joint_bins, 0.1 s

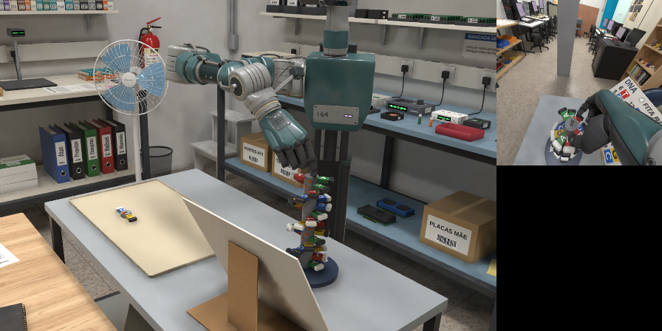R joints 104 41 -98 92 112 -47 20, 581 -6 1104, -22 36 -91, 83 55 1, 23, tips 15 20 124, 15 74 125, 6 43 74, -10 40 66, -22 39 59. Torso joints 710. Base. Camera 1581 106 1457, -92 -22 -33, -24 97 2

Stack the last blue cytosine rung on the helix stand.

126 135 132 125 132 121 117 64 128 128 128 128 128 128 128 128 128 128 128 128 128 128 128 128 128 128 128
